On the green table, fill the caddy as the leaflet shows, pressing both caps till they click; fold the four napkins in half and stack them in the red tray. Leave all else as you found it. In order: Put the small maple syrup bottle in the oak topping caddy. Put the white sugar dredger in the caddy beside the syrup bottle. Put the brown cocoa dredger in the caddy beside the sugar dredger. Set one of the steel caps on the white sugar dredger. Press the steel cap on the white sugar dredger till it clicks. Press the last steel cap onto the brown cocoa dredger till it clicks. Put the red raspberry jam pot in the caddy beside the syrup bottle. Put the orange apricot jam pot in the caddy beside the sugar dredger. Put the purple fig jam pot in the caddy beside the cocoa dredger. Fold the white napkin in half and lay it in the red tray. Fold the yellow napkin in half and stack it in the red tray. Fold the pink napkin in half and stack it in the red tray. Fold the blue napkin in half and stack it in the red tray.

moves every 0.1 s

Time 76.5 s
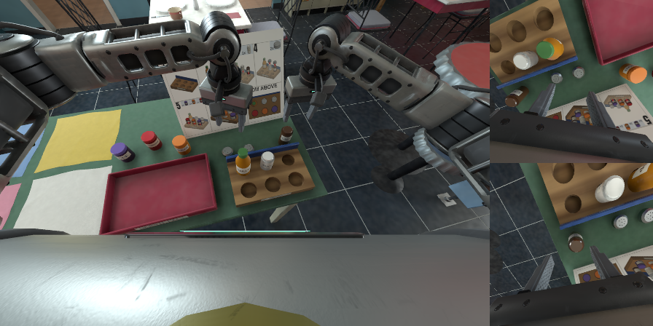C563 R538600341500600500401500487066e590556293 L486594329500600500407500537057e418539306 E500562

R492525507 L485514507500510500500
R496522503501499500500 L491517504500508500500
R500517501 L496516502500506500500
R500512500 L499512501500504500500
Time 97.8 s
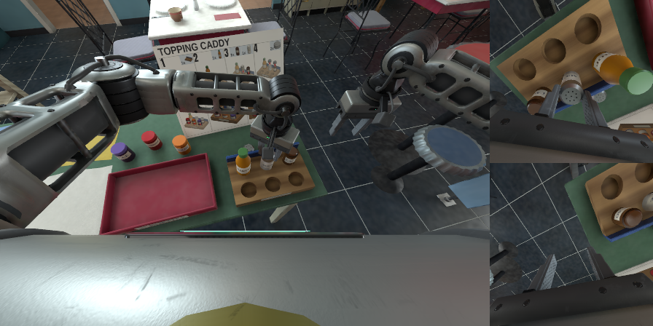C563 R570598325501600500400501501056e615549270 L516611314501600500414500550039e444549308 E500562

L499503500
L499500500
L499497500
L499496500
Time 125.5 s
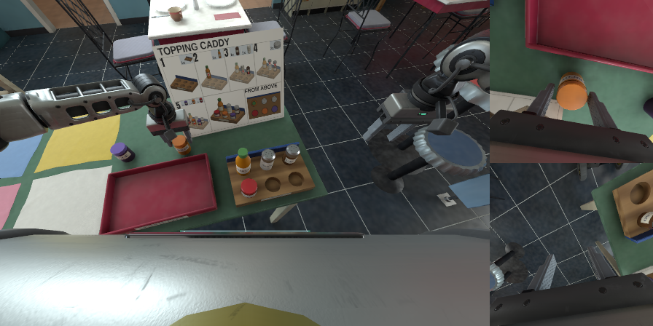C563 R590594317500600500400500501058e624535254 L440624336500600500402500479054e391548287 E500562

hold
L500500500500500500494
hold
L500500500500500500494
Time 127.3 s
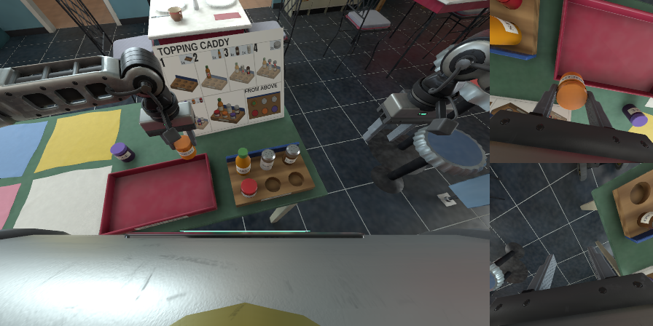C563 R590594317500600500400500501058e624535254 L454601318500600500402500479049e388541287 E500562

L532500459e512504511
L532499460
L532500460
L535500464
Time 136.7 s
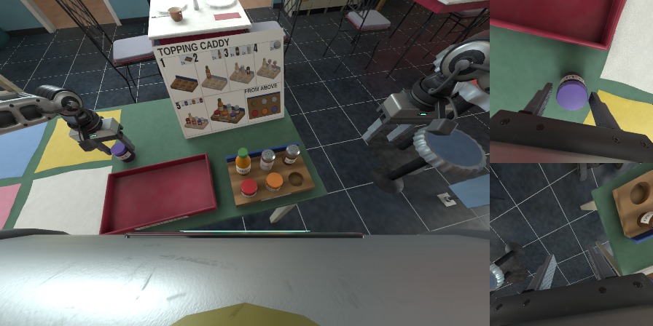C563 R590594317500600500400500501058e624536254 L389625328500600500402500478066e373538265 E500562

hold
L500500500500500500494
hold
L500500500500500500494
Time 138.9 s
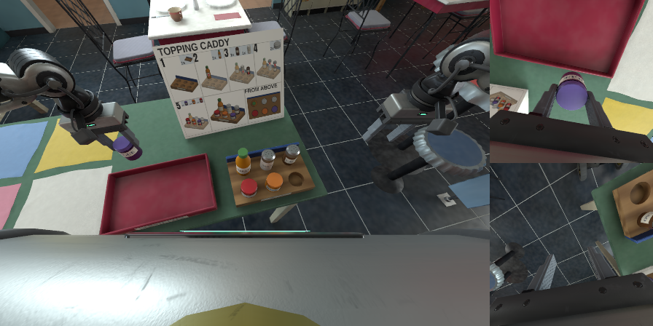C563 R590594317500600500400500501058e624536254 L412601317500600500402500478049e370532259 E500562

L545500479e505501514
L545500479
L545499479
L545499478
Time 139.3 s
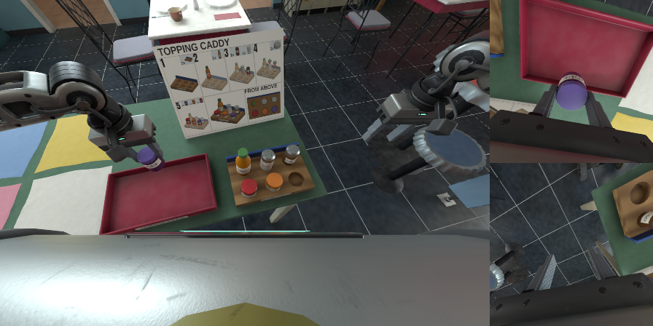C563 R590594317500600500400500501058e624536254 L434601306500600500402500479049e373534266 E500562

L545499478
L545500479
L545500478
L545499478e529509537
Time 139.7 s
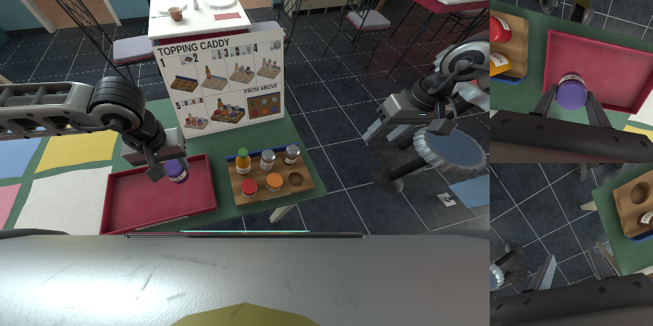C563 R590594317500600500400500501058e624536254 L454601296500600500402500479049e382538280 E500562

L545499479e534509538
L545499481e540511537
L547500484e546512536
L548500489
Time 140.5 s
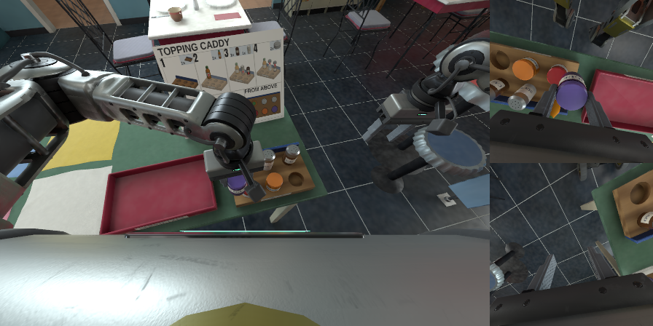C563 R590594317500600500400500501058e624536254 L492600289500600500402500478049e422546306 E500562

L548499512
L548499513
L548499514500500499500
L548499514
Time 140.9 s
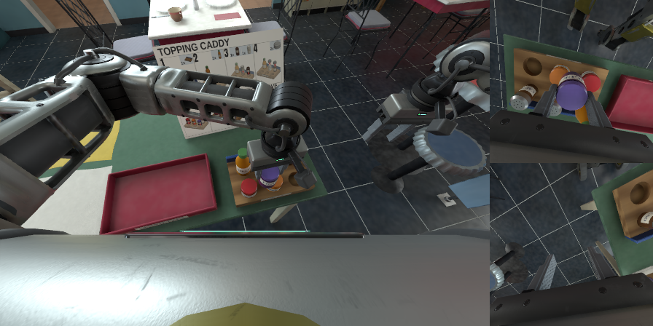C563 R590594317500600500400500501058e624536254 L513600294500600500402500478049e443546309 E500562

L548499513
L547500513
L543502512
L536506511
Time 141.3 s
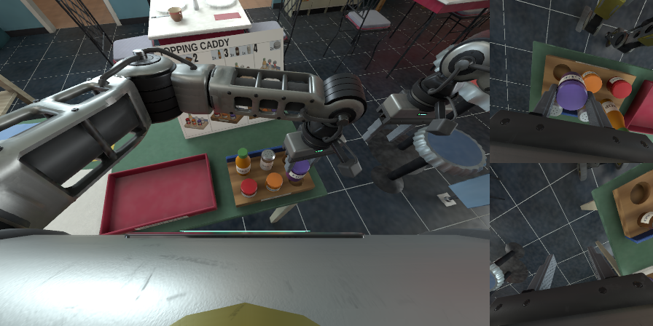C563 R590594317500600500400500501058e624536254 L535601299500600500402500478049e461545306 E500562

L522516508
L509524504
L502525502
L500521501
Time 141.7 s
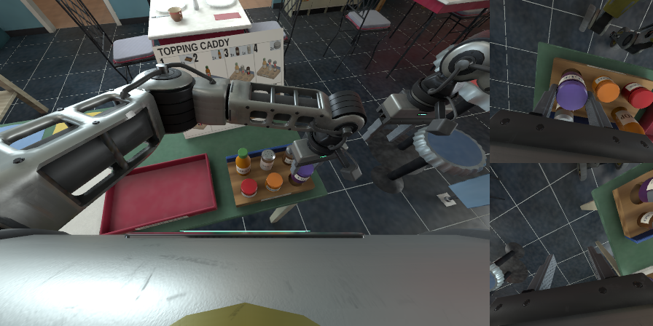C563 R590594317500600500400500501058e624536254 L540609301500600500402500478049e468548303 E500562

L500516500
L499511500
L499505500
hold
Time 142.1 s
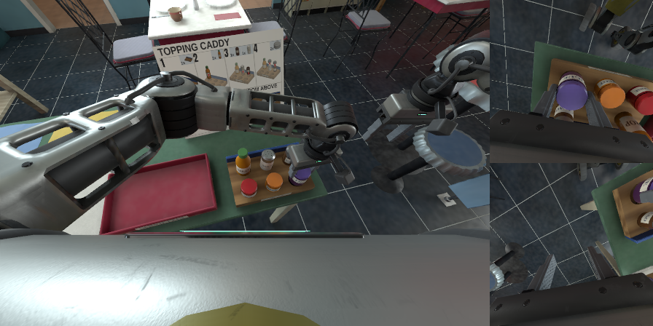C563 R590594317500600500400500501058e624536254 L539615301500600500402500478049e468551302 E500562

hold
hold
L500501501
L500503501
L501504501
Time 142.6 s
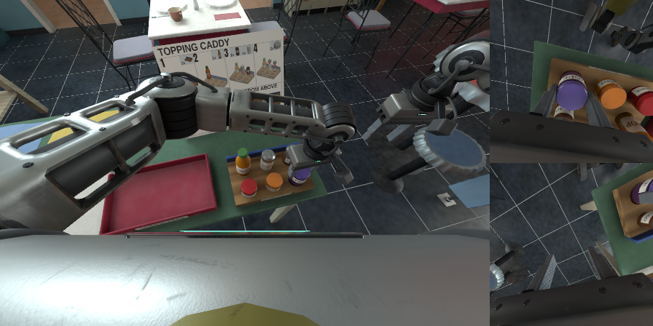C563 R590594317500600500400500501058e624536254 L539616301500600500402500478049e468551302 E500562

L501505500
L500505500
L500505500
L500504501
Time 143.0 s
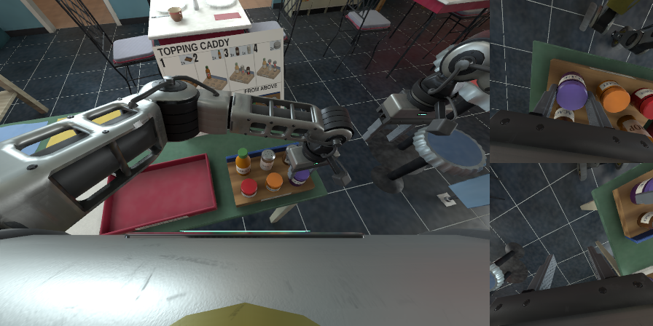C563 R590594317500600500400500501058e624536254 L540618301500600500402500478049e468552302 E500562

L500504500
L500505500
L500505500
L500505500
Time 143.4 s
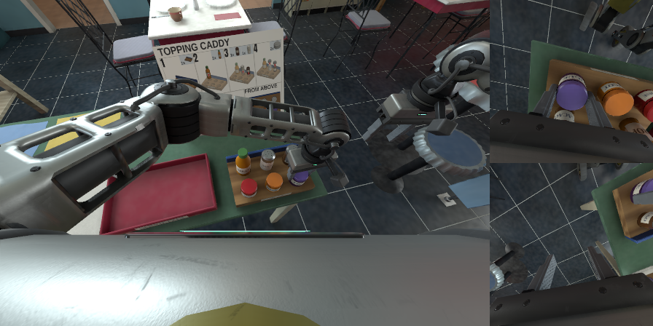C563 R590594317500600500400500501058e624536254 L540620301500600500402500478049e468553301 E500562

L500505500
L500505500
L500504500
L500503500
L500500500
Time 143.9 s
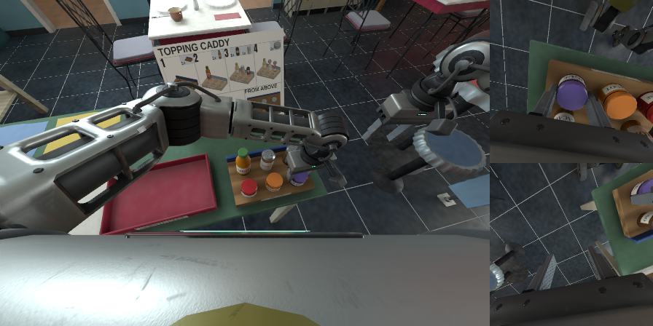C563 R590594317500600500400500501058e624536254 L540622301501600500402501478049e469554301 E500562

hold
hold
hold
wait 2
L500500500500500500514
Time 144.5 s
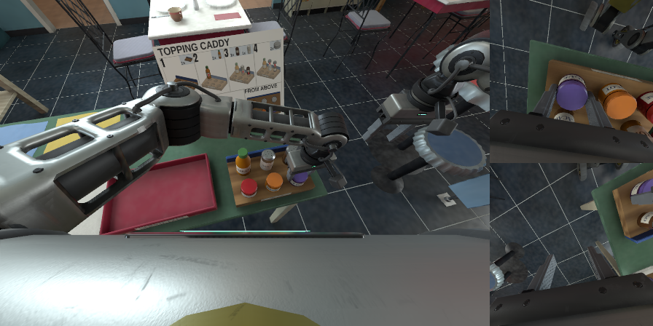C563 R590594317500600500400500501058e624536254 L540622301500600500402500478052e468554301 E500562

hold
hold
hold
L499493500
L500485500
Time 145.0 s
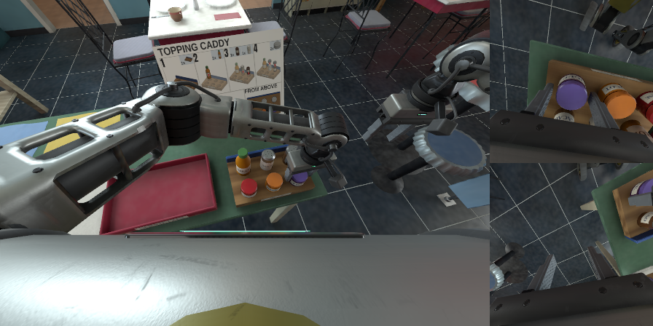C563 R590594317500600500400500501058e624536254 L540622301500600500402500478063e468553301 E500562

L500477500
L499471500
L494463499
L487460497
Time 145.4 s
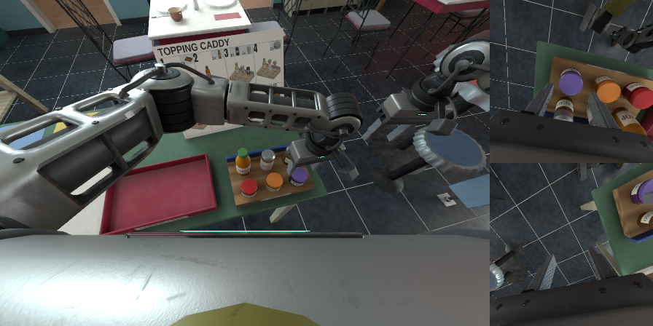C563 R590594317500600500400500501058e624536254 L539608301501600500402501478063e466547304 E500562

L474468494
L462480491
L456487490
L454490489499499501497
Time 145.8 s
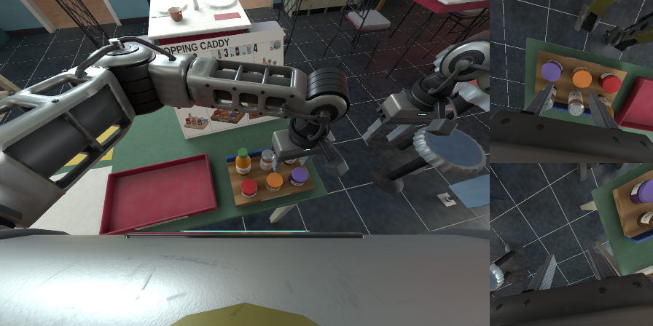C563 R590594317500600500400500501058e624536254 L524597298501600500402501478063e452543309 E500562

L453491488499496501500e456500503
L453492489500493500500e455501500
L453493490500490500500e455501497
L453493491499487501496
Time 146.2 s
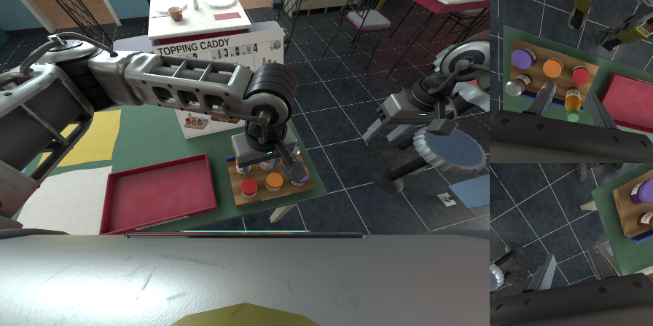C563 R590594317500600500400500501058e624536254 L504593293501600501405501469060e433542309 E500562

L452494494499486501500
L452495496499485501497
L452496498499484501500
L452497500500483501500
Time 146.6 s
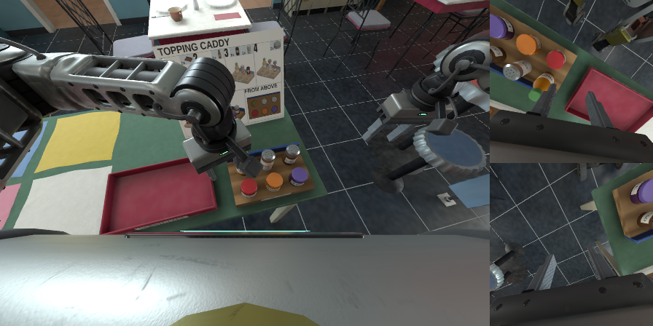C563 R590594317500600500400500501058e624536254 L483591292500600500414500449053e412541304 E500562

L453498502500483500500
L454499503500484500496
L455499504500484501500
L455499505500483501500
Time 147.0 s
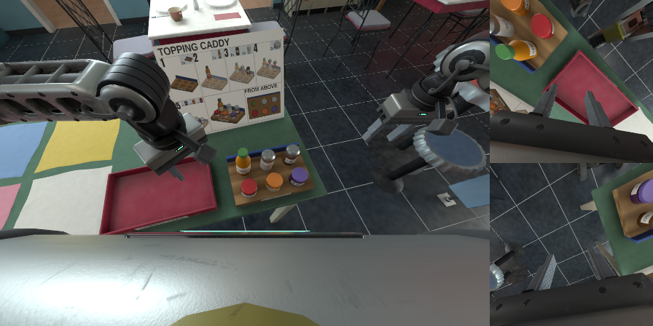C563 R590594317500600500400500501058e624536254 L466590293501600500427501431049e391539290 E500562

L454499506500483501500
L453499506500484500496
L452499505499484500500
L452500505499484501500
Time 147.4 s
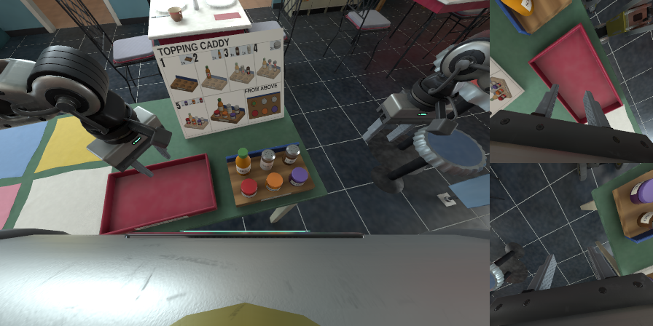C563 R590594317500600500400500501058e624536254 L443590296500600500449500414045e375535270 E500562

L452499506500485501500
L453499505500487500500
L459499504500489500500
L466500504500492501500
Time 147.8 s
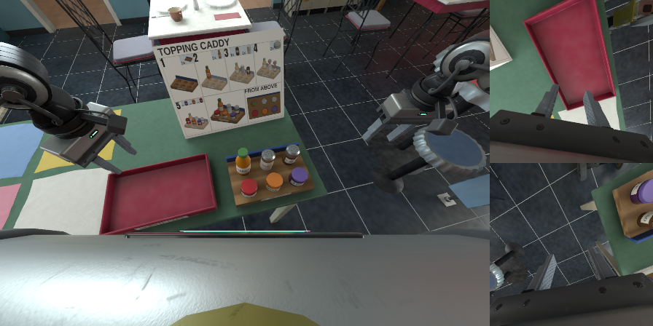C563 R590594317500600500400500501058e624536254 L423589298500600499467500405045e368530251 E500562

L475500504500494501500
L482500503500496500500
L490499501
hold
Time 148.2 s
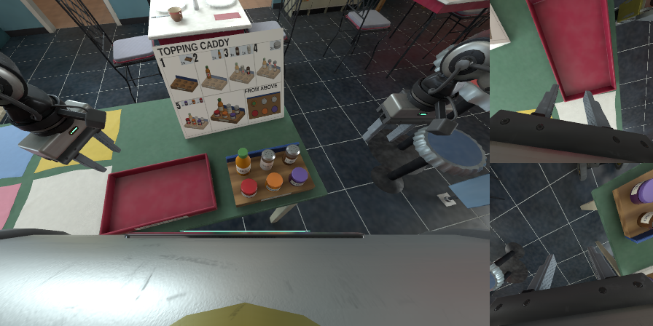C563 R590594317500600500400500501058e624536254 L415589299500600499473499404045e367529245 E500562

hold
hold
R498499497500504500500
R496498494500508500497
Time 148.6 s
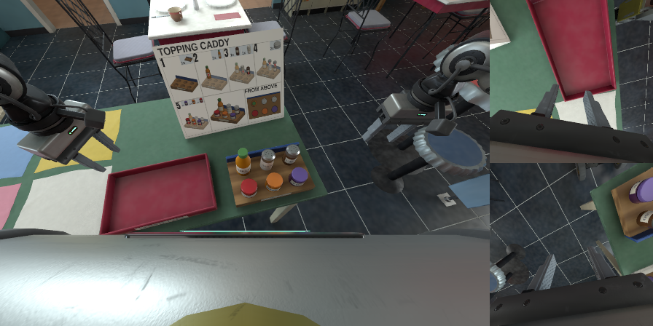C563 R589594317500600500400500505058e624535253 L415589299500600499473500404045e367528245 E500562

R495497492500512500500
R495496490500515500500
R494496490500517500500
R494497491500518500497
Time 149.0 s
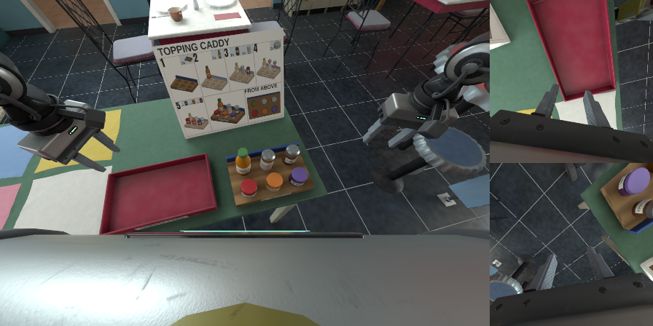C563 R587592313500600501404500528052e625534251 L415589299500600499473500404045e367529245 E500562

R495497491499518500500
R495497491499517500500
R495497492500517500500
R495497492500517500496
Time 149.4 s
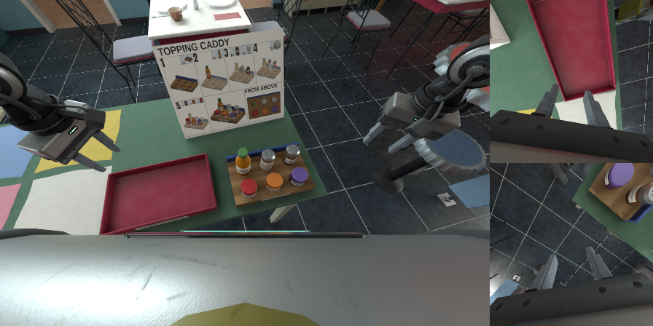C563 R585591309500600500414500552048e625533250 L415589299500600499473500404045e367529245 E500562

R495497493500517500500
R495498493500517500500
R495498493500517500500
R496497492500517500497
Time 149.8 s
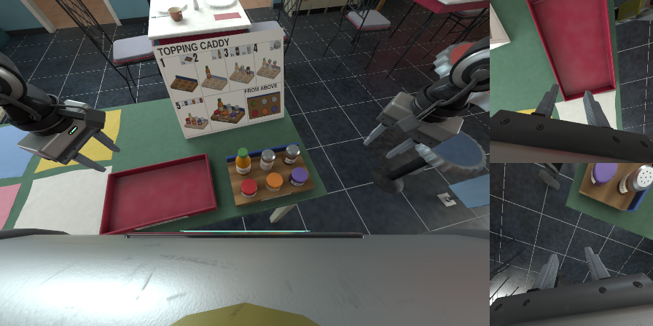C563 R583590306500600500430500572045e626533248 L415589299500600499473500404045e367529245 E500562

R496497492500518500500
R495497492500518501500
R494497492500517501500
R494497491500517500500
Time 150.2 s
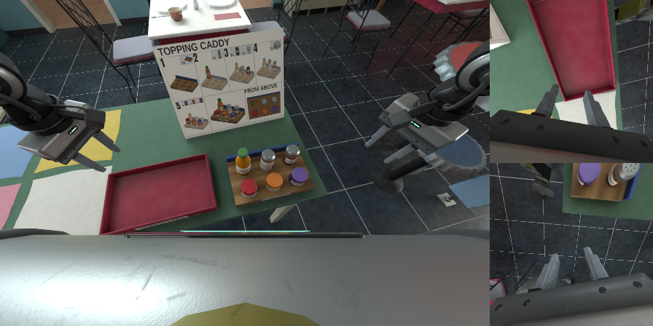C563 R580589302500600500452500588045e626532246 L415589299500600499473500404045e367529245 E500562

R494496490500517500500
R494496490500517500500
R494497492500514500500
R496498494500510500500
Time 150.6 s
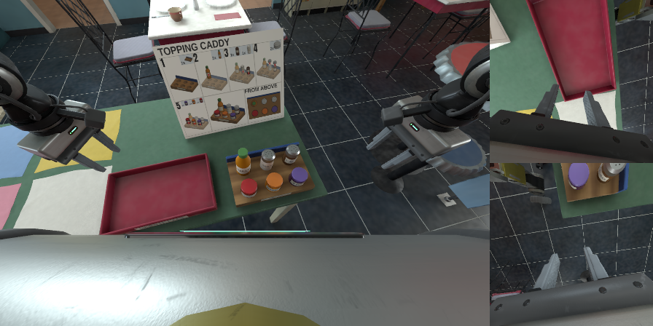C563 R578587299500600500471500596045e626531245 L415589299500600499473500404045e367529245 E500562

R498499496
hold
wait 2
B500500501
B499500506
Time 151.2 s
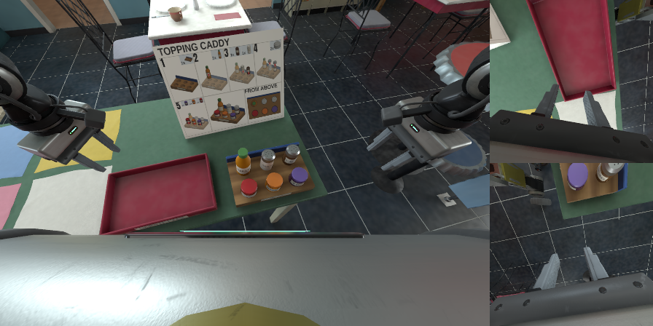C563 R578587298500600500475500597045e626530244 L415589299500600499473500404045e367529245 E500562

B498500512
B498500518
B497500524
R499500501 B496500530
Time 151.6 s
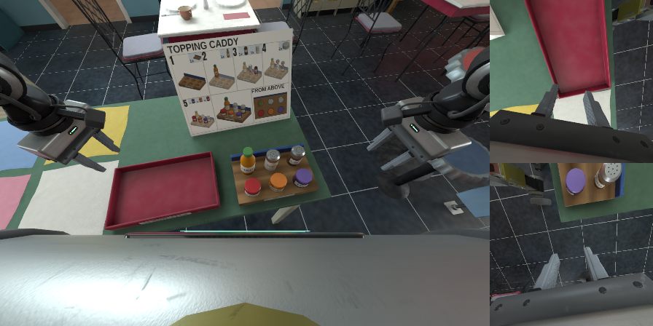C563 R578587298500600500475500597045e626530244 L415589299500600499473499404045e367528245 E500562

L500500499 B495500536
B494500542
B493500548
B493499553
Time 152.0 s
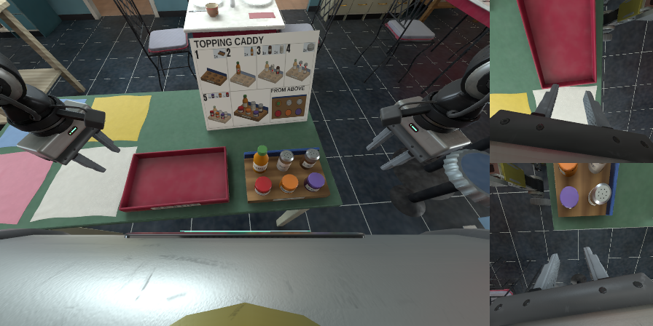C563 R577587298500600500475500597045e626531245 L415589299500600499473500404045e367528245 E500562

B492499557
L500500500 B492499561
B491500566
B491500570
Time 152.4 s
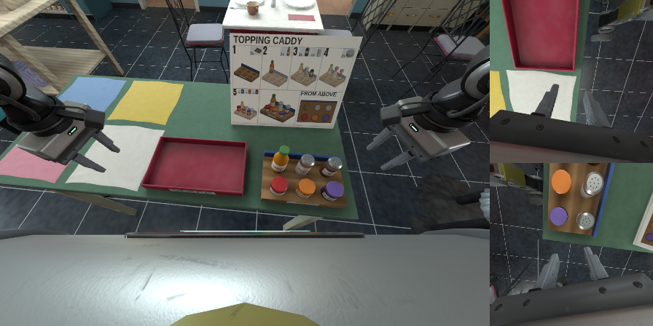C563 R577587298500600500475500597045e626531245 L415589299500600500473500404045e367528245 E500562

L499500500 B490499573
B490499576
R500500500 L500500499 B489499579
B489499581
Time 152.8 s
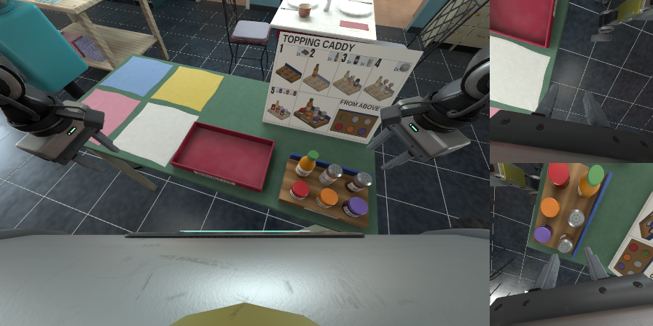C563 R577587298500600500475500597045e626531245 L414589299500600500473500404045e367528245 E500562

B489499583
B489499585
B488499585
L500500500500499500500 B488500585
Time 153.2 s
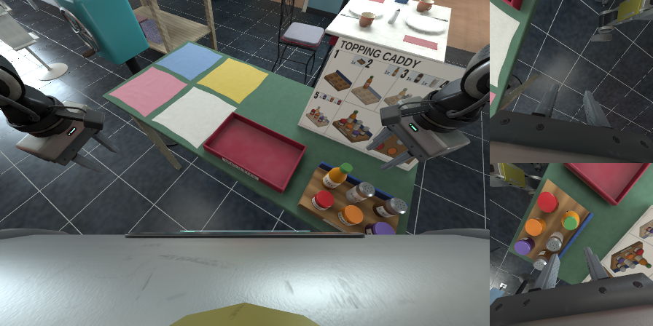C563 R577587298500600500475500597045e626531245 L415589299500600499473500404045e367528244 E500562

B489500585
B489499585
R500500501 B489499584
B489499583
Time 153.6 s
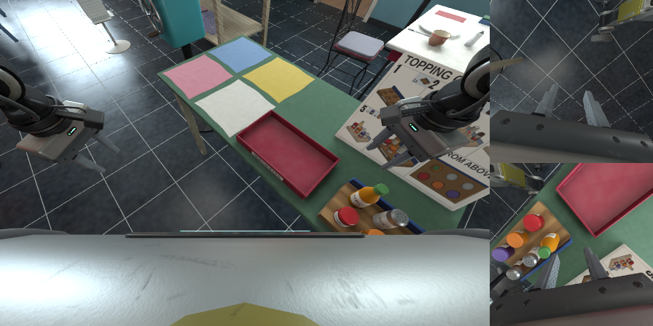C563 R577587298500600500475500597045e626531248 L415589299500600500474500403045e367528240 E500562

R500499500500500500500 B489499581
R500500500 B489499578
B489499575
B490499572
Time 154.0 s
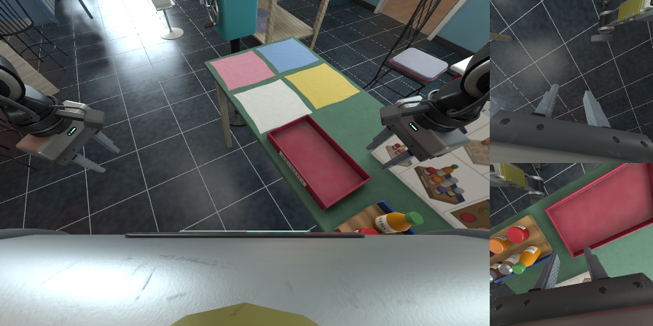C563 R577587298500600500475500597045e626531245 L415589299500600500474500403045e367528245 E500562

B491500569
B492500565
B492500561
B492499556
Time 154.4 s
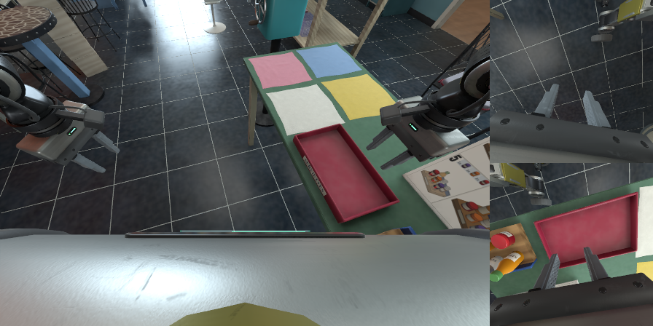C563 R577587298500600500475500597045e626531245 L415589299500600500474500403045e367528245 E500562

R501500499 L501500500 B493499551
L501500501 B494500545
B495500540
B495500534
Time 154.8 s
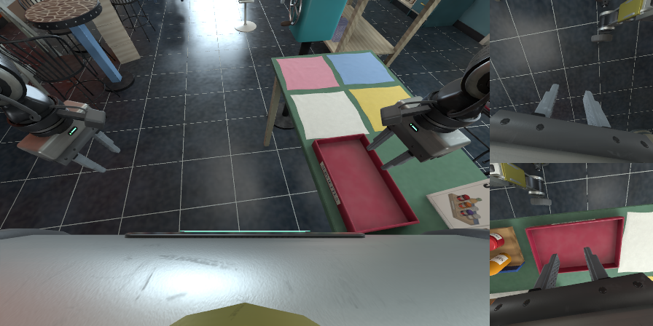C563 R577587298500600500475500597045e626531245 L415589299500600500474500403045e367528245 E500562

B496500528
B497500522
L500500500500501501500 B498500517
R501500500 L501500501 B499500511
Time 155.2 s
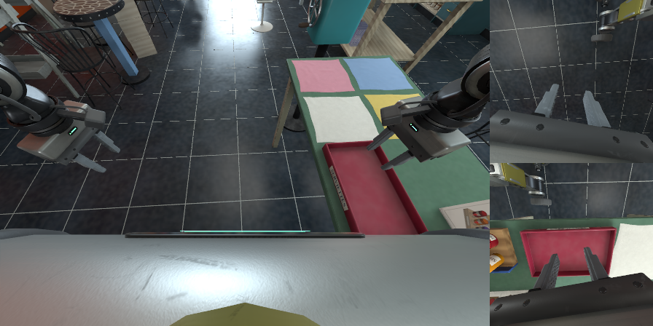C563 R577587298500600500475500597045e626531246 L415589299500600500474500403045e367528244 E500562

hold
B505500500
B513500499
B524500500
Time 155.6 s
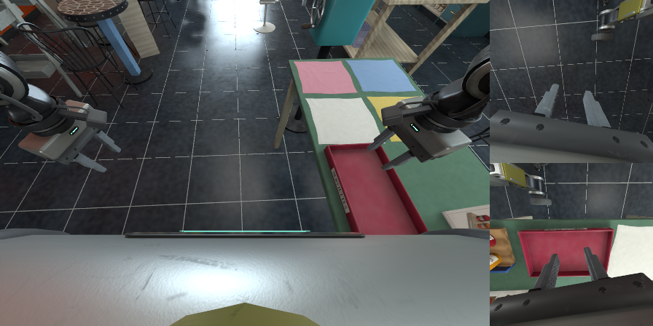C562 R578587298500600501475500597045e626530245 L415589299499600500473500404045e367529246 E500562

B534500500
B542500500
B550500499
B556500499
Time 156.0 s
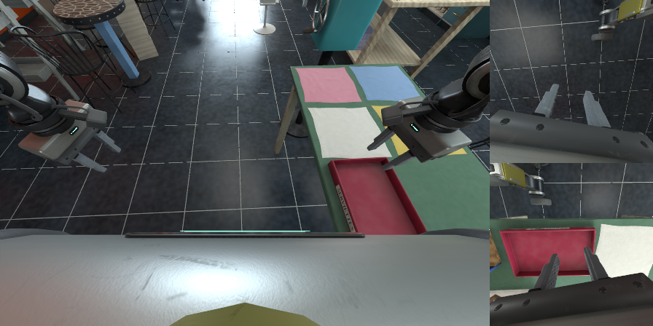C563 R578587298500600500475500597045e626530248 L415589299499600500473500404045e367529249 E500562

B561500499
B565500499
B568500499
B569500500
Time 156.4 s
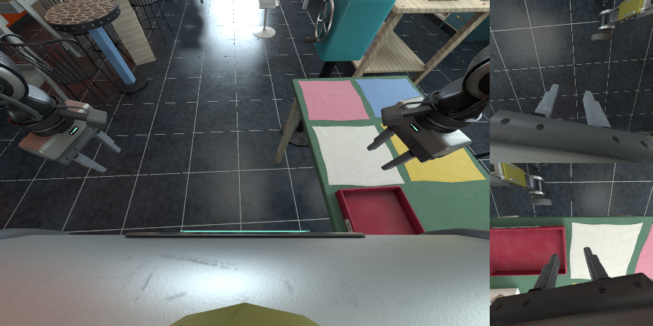C563 R578587298500600500475500597045e626530245 L415589299499600500473500404045e367529246 E500562

B568500500
B566500499
B563500499
B558500499
